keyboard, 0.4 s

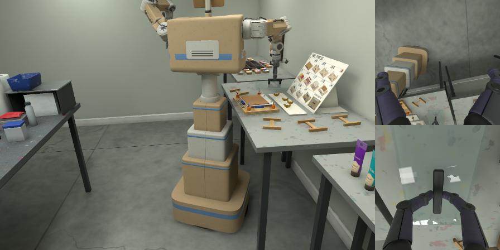R 617 532 1994, 0 100 0, -16 0 -99, 12, tips 0 -14 145, 0 15 146. L -152 282 2185, 0 100 0, 18 0 98, 126, tips 0 101 127, 0 -103 129. Base. Camera 1412, -2 40 92, 100 6 0

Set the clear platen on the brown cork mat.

R> a16 r74 s6 e3 x12
